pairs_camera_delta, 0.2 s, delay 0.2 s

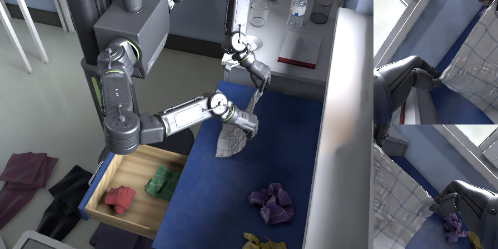R 208 22 1232, 19 58 79, 98 -6 -20, 0, tips 13 34 105, 15 42 105, 5 40 107, -11 38 103, -23 40 91. L 274 -133 1357, 21 63 75, -82 -30 48, 0, tips 13 -37 104, 21 -42 106, 2 -38 106, -10 -38 102, -23 -40 92. Base. Camera 1217, -3 -64 -77

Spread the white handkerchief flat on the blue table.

R: position x=+50 y=+42 z=+23 rotation rx=-0.8 ry=-1.1 rz=+1.5 thumb thumb_x=+2 thumb_y=+23 thumb_z=-10 index index_x=+1 index_y=-12 index_z=-5 middle middle_x=+0 middle_y=-9 middle_z=-4 ring ring_x=+0 ring_y=+1 ring_z=+0 little little_x=+1 little_y=+0 little_z=+0 | L: position x=+51 y=+42 z=+25 rotation rx=+0.1 ry=-1.6 rz=+1.3 thumb thumb_x=+2 thumb_y=-19 thumb_z=-9 index index_x=-5 index_y=+13 index_z=-5 middle middle_x=+2 middle_y=+6 middle_z=-3 ring ring_x=+0 ring_y=+0 ring_z=+0 little little_x=+0 little_y=+0 little_z=+0 | base forward=+0 left=+0 turn_left=+0.0
